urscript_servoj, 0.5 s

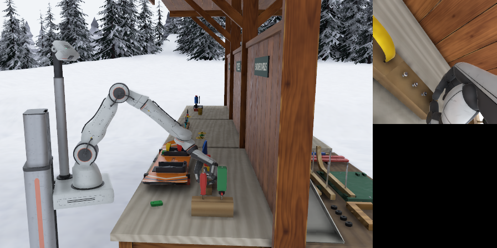R joints 8 24 108 -68 30 50, 670 -172 48, -12 -29 -95, 93 -36 -1, 0, tips 24 52 155, 26 77 157, 9 62 100, -14 57 90, -30 56 80. Torso joints 451. Base. Camera 46 -1780 677, 30 94 -17, 95 -30 0
servoj([0.1353, 0.4187, 1.8829, -1.1839, 0.5209, 0.8711])
rq_move(255)
set_thumb([0.024, 0.052, 0.155])
set_index([0.026, 0.077, 0.157])
set_middle([0.009, 0.062, 0.100])
set_ring([-0.014, 0.057, 0.090])
set_little([-0.030, 0.056, 0.080])
set_torso([0.451])
set_base([0.000, 0.000, 0.0000])

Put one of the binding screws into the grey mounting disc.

servoj([0.1359, 0.4087, 1.8821, -1.1667, 0.5267, 0.8485])
set_thumb([0.024, 0.055, 0.154])
set_index([0.027, 0.075, 0.155])
set_middle([0.009, 0.062, 0.098])
set_ring([-0.014, 0.058, 0.086])
set_little([-0.030, 0.057, 0.078])
